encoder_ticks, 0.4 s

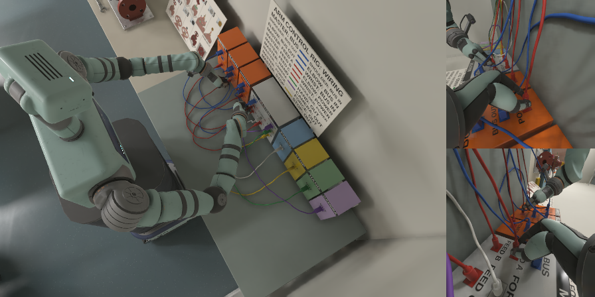R joints 46 23 -52 74 51 -33 -49, 584 -6 912, 76 1 -65, -2 100 -1, 2, tips 13 30 104, 13 50 105, 5 38 53. L joints 28 26 -23 72 81 -44 -94, 582 179 864, 74 2 -68, -2 100 0, 2, tips 13 -29 105, 14 -49 106, 6 -37 53. Torso joints 347. Base. Camera 207 -449 2058, 16 28 -95, 87 -49 1
2566,2307,1457,2892,2632,1678,1491,2,13,30,104,13,50,105,5,38,53,2362,2348,1787,2864,2971,1543,980,2,13,-29,105,14,-49,106,6,-37,53,347,0,0,2048

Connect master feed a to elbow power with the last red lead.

2587,2305,1443,2862,2663,1690,1469,0,15,53,95,17,29,96,5,38,53,2380,2344,1786,2835,2989,1535,962,0,15,-53,95,18,-26,95,6,-37,53,347,0,0,2048
